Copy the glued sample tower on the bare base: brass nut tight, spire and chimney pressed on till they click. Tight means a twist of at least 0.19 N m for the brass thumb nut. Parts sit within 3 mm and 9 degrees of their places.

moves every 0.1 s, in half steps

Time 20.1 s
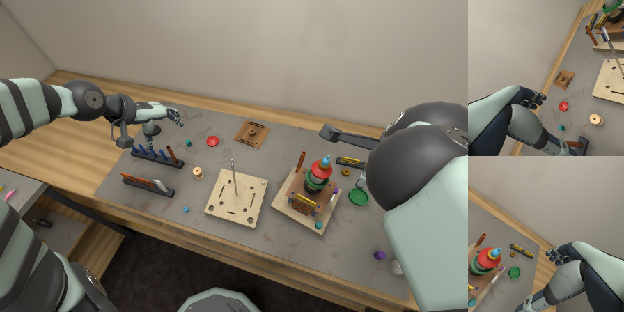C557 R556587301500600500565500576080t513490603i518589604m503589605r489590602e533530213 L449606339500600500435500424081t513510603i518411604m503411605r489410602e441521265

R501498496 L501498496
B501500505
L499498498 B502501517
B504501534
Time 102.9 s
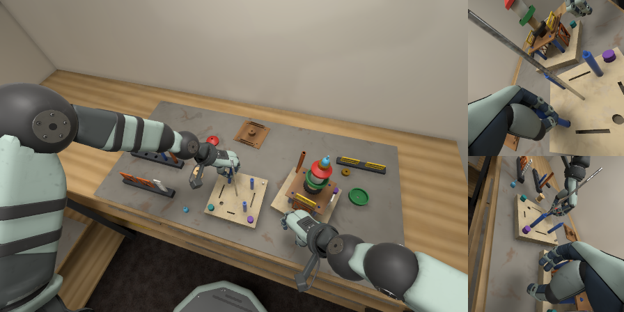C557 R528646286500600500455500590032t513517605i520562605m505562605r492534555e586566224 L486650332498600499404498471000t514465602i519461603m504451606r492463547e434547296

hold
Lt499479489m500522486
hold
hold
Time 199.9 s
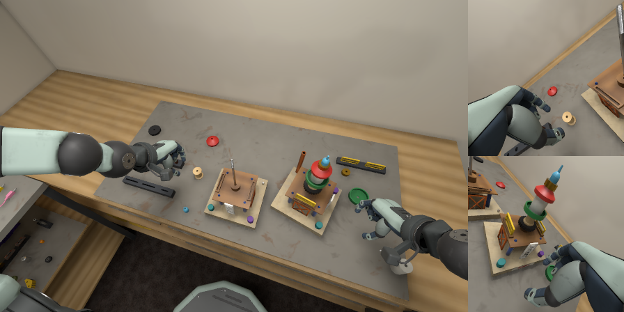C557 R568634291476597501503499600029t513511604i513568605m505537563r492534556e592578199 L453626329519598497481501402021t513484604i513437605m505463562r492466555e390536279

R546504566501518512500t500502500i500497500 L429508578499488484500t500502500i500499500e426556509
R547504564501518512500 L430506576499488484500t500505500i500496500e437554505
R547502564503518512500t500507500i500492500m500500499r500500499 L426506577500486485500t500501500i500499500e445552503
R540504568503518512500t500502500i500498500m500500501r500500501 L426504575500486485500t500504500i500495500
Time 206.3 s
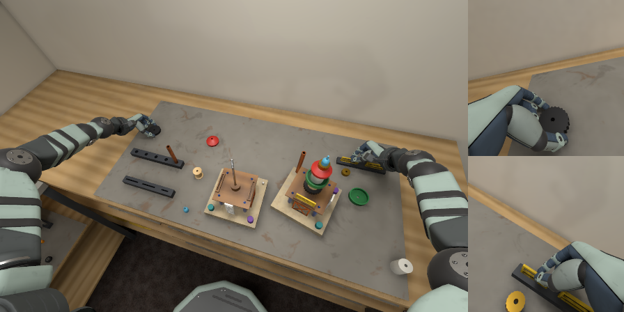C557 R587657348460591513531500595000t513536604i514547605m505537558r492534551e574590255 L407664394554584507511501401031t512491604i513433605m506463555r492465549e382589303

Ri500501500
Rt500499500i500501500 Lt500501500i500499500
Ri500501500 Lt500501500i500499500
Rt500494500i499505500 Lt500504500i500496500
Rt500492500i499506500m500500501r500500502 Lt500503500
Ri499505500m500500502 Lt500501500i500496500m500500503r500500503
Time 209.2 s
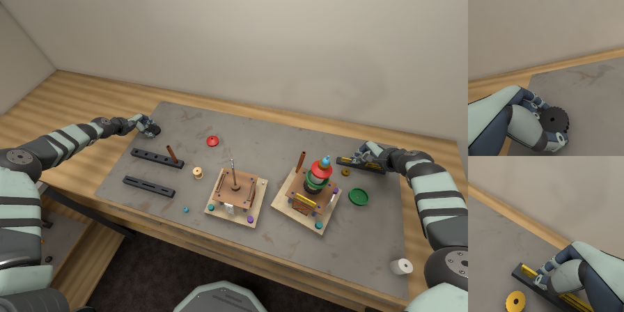C557 R587658348460591513531500595000t513531605i514543605m505537556r492534551e574591255 L407664394554584507511501401030t513491604i512434605m506463556r492466550e382589303

R499490498 L501492498m500500498r500499498
R499486496i500497498m500501499r500501498 L501488498
R498484494 L501484498
R498482494 L501478498
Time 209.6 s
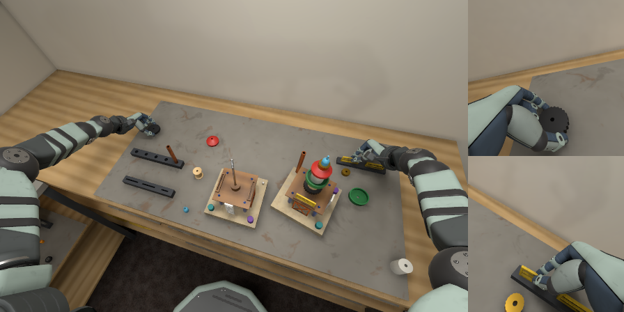C557 R587656348460591513531500595000t513531605i514543605m505538555r492535549e574590255 L407661394554584507511501401030t513491604i512434605m506463555r492465549e382587303

R498478494 L501476496
R501474496 L502474493
R498474494 L504472493
R498478494 L504474493
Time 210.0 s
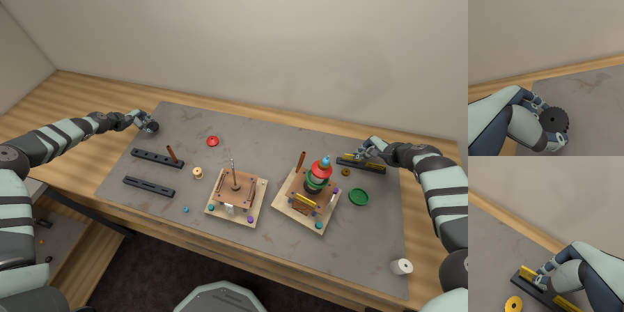C557 R587651348460591513531500595000t513531605i514543605m505538555r492535548e575586254 L407656393554584507511501401030t513491604i512434605m506463555r492465549e380583302

R501484496 L503480495
R501490496
hold
hold
hold
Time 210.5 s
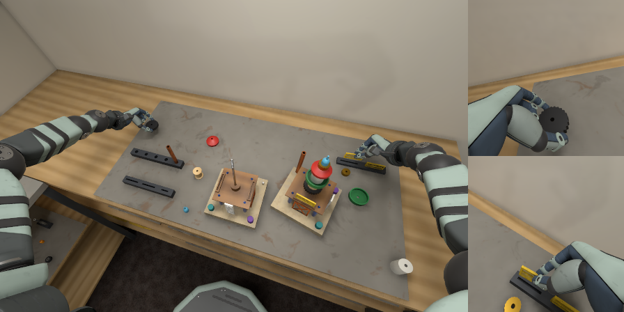C557 R587649347460591513531500595000t513531605i514543605m505538555r492535548e576585253 L408655393554584507511501401030t513491604i512434605m506463555r492465549e380582301

R496476499500496500500 L503480495500504500500
R494452500500492500500 L504462493500510500500
R489424497502490499500 L507444490500514500500
R486410494500490500500 L512438484500516500500
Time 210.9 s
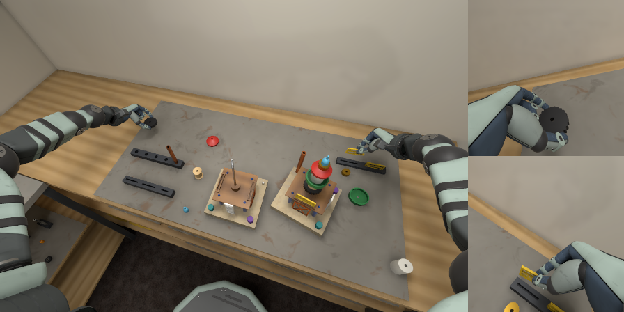C557 R586641348459591512527500596000t513531605i514543605m505538555r492535548e575580253 L408649392554584503505500400030t513491604i512434605m506463555r492465549e379578300

R482402495500488500500i500498498r500501500 L519432480500518500500
R476406494500486500500 L523432477500520500500
R463416494500482500500 L525436470499522498500
R452428493500480500500 L526444461499524498500
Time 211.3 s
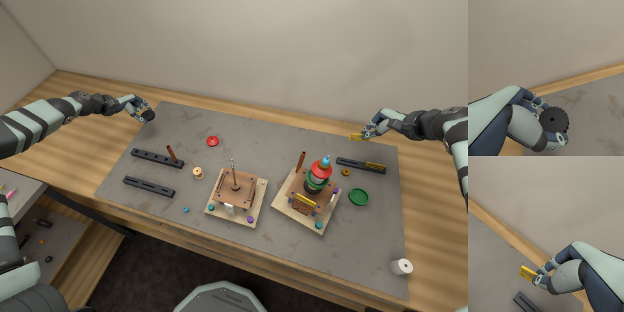C557 R582624347458591508519500598000t513531605i514543605m505538555r492536548e573570252 L412637389554584497494501400030t513491604i512434605m506463555r492465549e378570297

R448444492500474500500 L525460457500528500500
R446460492500466500500 L523472458500532500500
R442474494500462500500 L524482460500532500500
R434480496500462500500 L528486459500532500500
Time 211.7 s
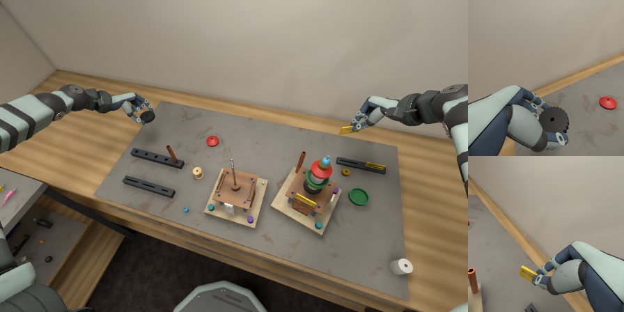C557 R569613346458591498494500600000t513531605i514543605m505538555r492536548e569565253 L418629379552584484471501404030t513491604i512434605m506463555r492465549e376566294

R430486495500462500500 L531490454500534500500
R427490492500462500500 L532494451500534500500
R425492492501462502500 L534496451500532500500
R424490495501462502500 L536496450500532500500
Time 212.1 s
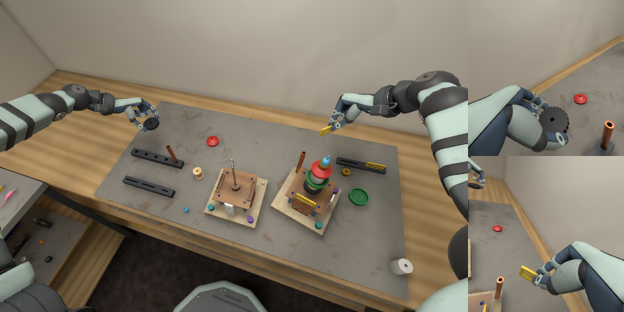C557 R554610345460591487467500595000t513531605i514543605m505538555r492536548e564565258 L424628370547584473449501414030t513491604i512434605m506463555r492465549e377564294

R419490494500464500500 L533498449500532500500
R417492492500462500500 L533498449500534500500
R418496488500462500500 L533498449500534500500
R423502486501464502500 L536498450500532500500
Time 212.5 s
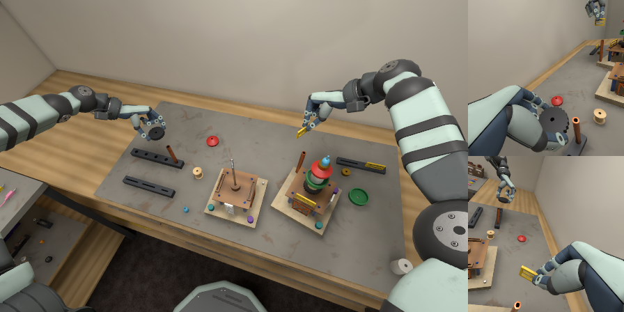C557 R538609344465591476443500582000t513531605i514543605m505538555r492536548e557565263 L431628359539584462430501429030t513491604i512434605m506463555r492465549e378562294

R422508483502466501500 L534498451498532501500
R424516480502468501500 L532498451498532501500
R426520475502470501500 L535500448500534500500
R430522472502470501500 L535500446500534500500
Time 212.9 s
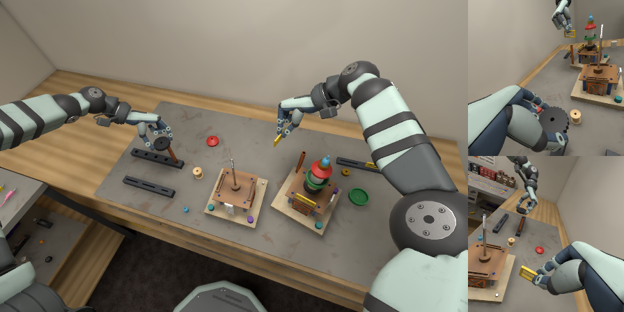C557 R522612341471591470425498566000t513531605i514543605m505538555r492536548e552565266 L437628349529584454415500447030t513491604i512434605m506463555r492465549e381560295

R432526472505470503500 L535498446500532500500e515498508
R432530472505472503500 L533496449500532500500e515496508
R430532472504472501500 L534496451500532500500e522494510
R430528474504472501500 L533496453500532500500e529492513
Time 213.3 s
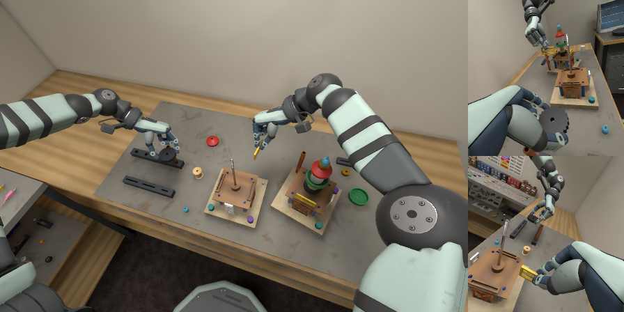C557 R507618336477592467413496549000t513531605i514543605m505538555r492536548e549566268 L444628339517584449405500469030t513491604i512434605m506463555r492465549e384558296

R443526477502478501500 L528496459500526500500
R462516482502484501500 L522496469500518500500
R482508487 L515496481500510500500
hold
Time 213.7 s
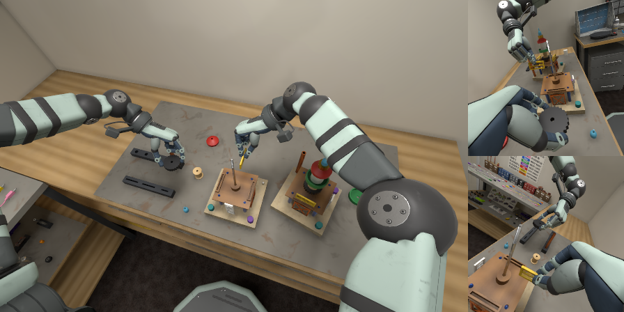C557 R498622333481592466408495538000t513531605i514543605m505538555r492536548e545567270 L448628332510584446402500482030t513491604i512434605m506463555r492465549e388556297

hold
hold
hold
hold
hold
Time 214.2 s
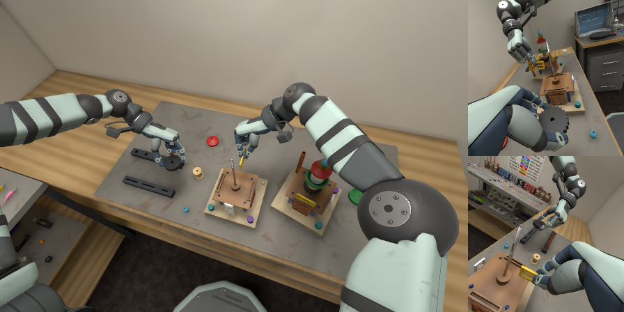C557 R498622333481592466408495538000t513531605i514544606m505538555r492536548e545567270 L448628332510584446402500483030t513491604i512434605m506463555r492465549e388557297

R503498497t502509497i500498498 L501498496
hold
hold
hold
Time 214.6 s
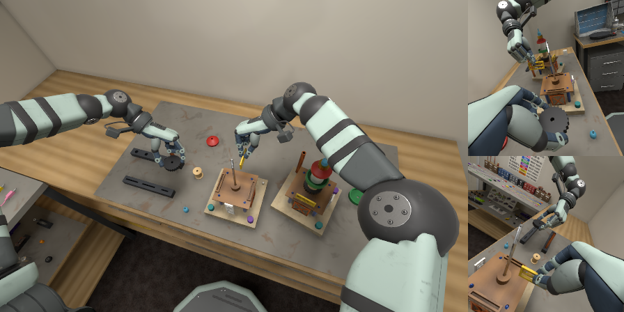C557 R498622333481592466408495538000t513532604i514544606m505538555r492536548e545567270 L448628332510584446402500482030t513491604i512434605m506463555r492465549e388556297

R485504500498500499500
R470506502496500499500
R451508503493498498500
R442508502491500496500
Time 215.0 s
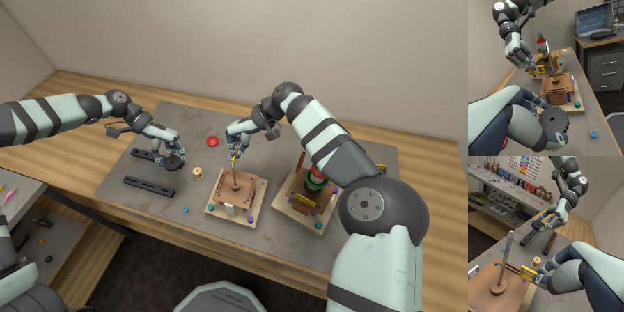C557 R491624334482591462407497538000t513532604i514544606m505538555r492536548e541569272 L448628332510584446402500482030t513491604i512434605m506463555r492465549e388556297

R444514493
R455516481496500499500
R470518467
R482518459i501497498
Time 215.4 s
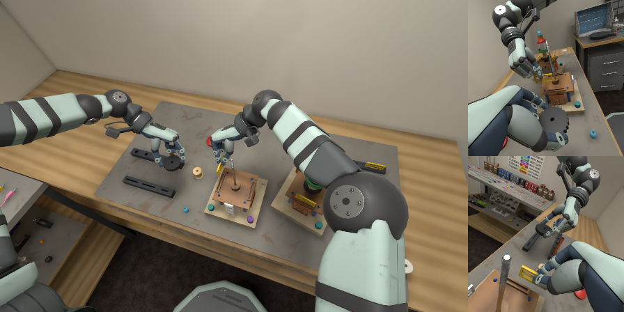C557 R482628330483590459407500538000t513532604i514544606m505538555r492536548e536570274 L448628332510584446402500482030t513491604i512434605m506463555r492465549e388556297

R490520463
R493522469
R495524481
R499522490
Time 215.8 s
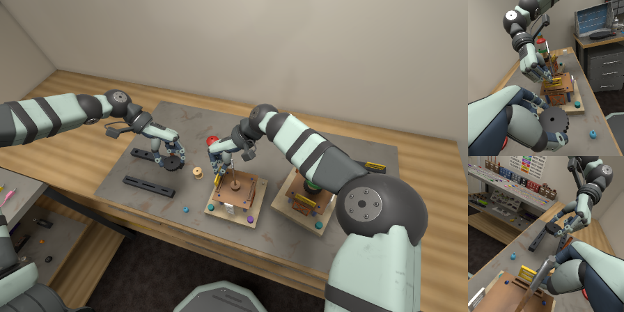C557 R480632325483590459407499538000t513532604i514544606m505538555r492536548e540568272 L448628332510584446402500483030t513491604i512434605m506463555r492465549e388556297

R502518493
R502512493
hold
hold
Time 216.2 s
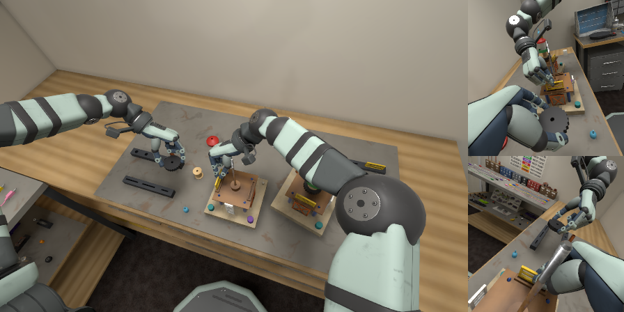C557 R481635324483590459407499538000t513532604i514544606m505538555r492536548e540569273 L448628332510584446402500482030t513491604i512434605m506463555r492465549e388556297

hold
R503500497501502502500
R503502497501504504500
R505504496501504504500 L501498498
R505504496501502504500
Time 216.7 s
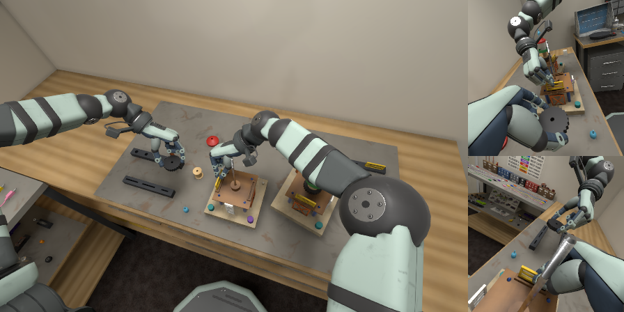C557 R481635324480590460408497540000t513532604i514544606m505538555r492536548e541569272 L448628332510584446402500482030t513491604i512434605m506463555r492465549e388556297

hold
hold
R501498496
hold
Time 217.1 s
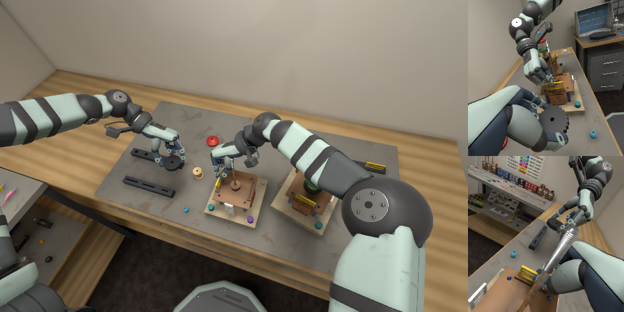C557 R481636324479589460408496540000t513532604i514544606m505538555r492536548e542570272 L448628332510584446402500483030t513491604i512434605m506463555r492465549e388557297

hold
hold
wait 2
R501500498
hold
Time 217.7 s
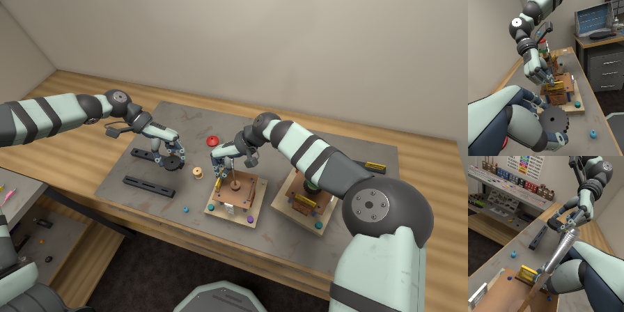C557 R481636324479589460408497540000t513533604i514544606m505538555r492536548e542570272 L448628332510584446402500482030t513491604i512434605m506463555r492465549e388557297

R501502496
R499502496
R501504498
R501502498
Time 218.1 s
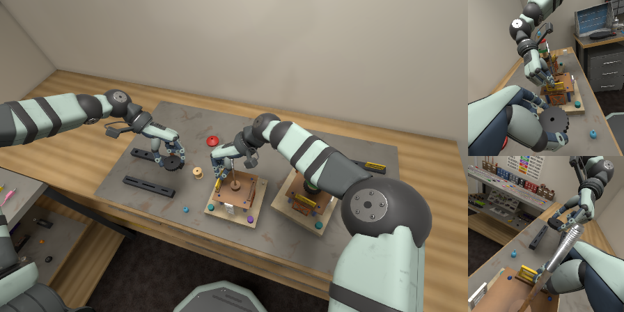C557 R481637324479589460408497540000t513533604i514544606m505538555r492536548e542570272 L448628332510584446402500482030t513491604i512434605m506463555r492465549e388557297

hold
hold
R501500498
R501502498
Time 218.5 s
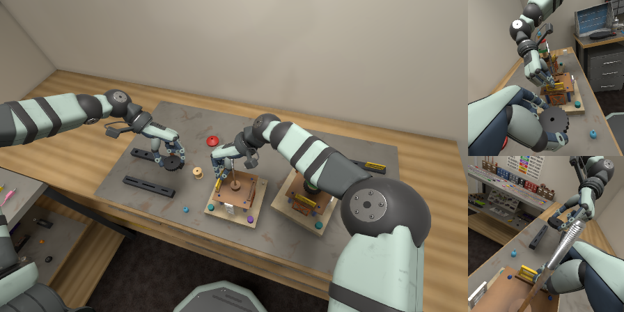C557 R481637324479589460408497540000t513533604i514544606m505538555r492536548e542570272 L448628332510584446402500483030t513491604i512434605m506463555r492465549e388557297

R501504498
R501504496
hold
Rt501506498i500497499
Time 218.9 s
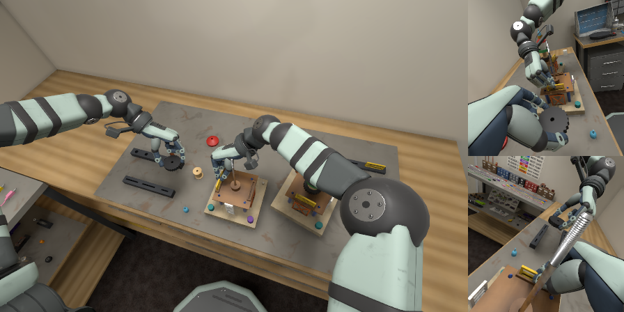C557 R481638324479589460408497540000t513533604i514544606m505538555r492536548e542571273 L448628332510584446402500483030t513491604i512434605m506463555r492465549e388557297

R501500498t500502500i500499500
Rt500499500i500501500
hold
Rt500499499i500501500
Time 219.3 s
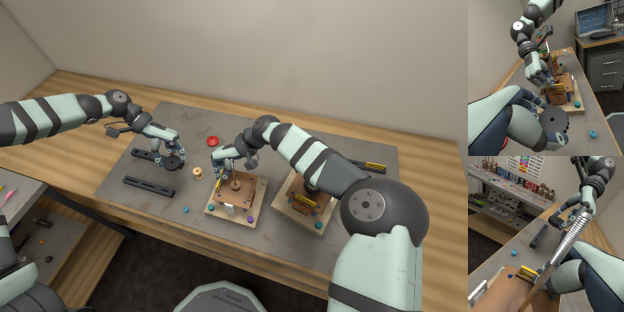C557 R481638324479589460408497540000t513531605i514543606m505538555r492536548e542571273 L448628332510584446402500483030t513491604i512434605m506463555r492465549e388557297

Rt500499500i500502501
Rt500498500i499506501
Rt500494500i498512500m500499502r500499502
Rt500493500m500499504r500499504
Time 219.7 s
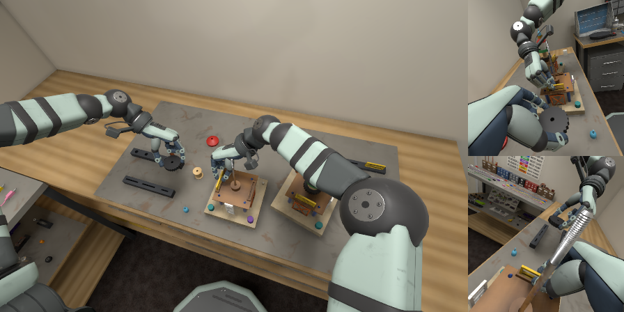C557 R481638324479589460408497540004t513527604i513550606m506537556r492535549e542571273 L448628332510584446402500482030t513491604i512434605m506463555r492465549e388557297

Rt500496500i499506499m500499506r500499505
Rt500499500i500501500r500499504
Rt500502500m500499503r500499503
Ri500499500m500500502
Rt500501500
